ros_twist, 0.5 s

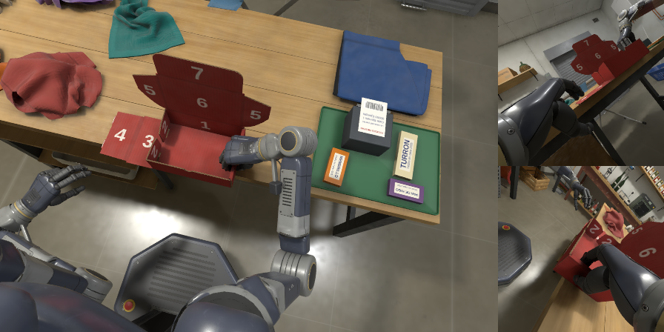R 424 -139 829, 1 11 -99, -10 99 11, 3, tips 18 39 123, 24 58 124, 9 56 123, -10 44 55, -22 42 51. L 293 273 783, 68 -42 -60, -51 33 -80, 61, tips 15 -9 124, 24 -85 125, 6 -84 125, -10 -40 66, -21 -39 59. Base. Camera 165 -201 1610, 33 3 -95, 23 -97 5

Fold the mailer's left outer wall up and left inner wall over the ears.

right_twist: {linear: {x: 0.000, y: 0.000, z: 0.000}, angular: {x: 0.00, y: 0.00, z: 0.00}}
right_gripper: {position: 0.000}
right_thumb: {thumb_x: 0.000, thumb_y: 0.000, thumb_z: 0.000}
right_index: {index_x: 0.000, index_y: 0.000, index_z: 0.000}
right_middle: {middle_x: 0.000, middle_y: 0.000, middle_z: 0.000}
right_ring: {ring_x: 0.000, ring_y: 0.000, ring_z: 0.000}
right_little: {little_x: 0.000, little_y: 0.000, little_z: 0.000}
left_twist: {linear: {x: 0.004, y: -0.008, z: -0.001}, angular: {x: -0.01, y: -0.01, z: 0.00}}
left_gripper: {position: 0.061}
left_thumb: {thumb_x: 0.000, thumb_y: 0.000, thumb_z: 0.000}
left_index: {index_x: 0.000, index_y: 0.000, index_z: 0.000}
left_middle: {middle_x: 0.000, middle_y: 0.000, middle_z: 0.000}
left_ring: {ring_x: 0.000, ring_y: 0.000, ring_z: 0.000}
left_little: {little_x: 0.000, little_y: 0.000, little_z: 0.000}
cmd_vel: {linear: {x: 0.000, y: 0.000}, angular: {z: 0.000}}
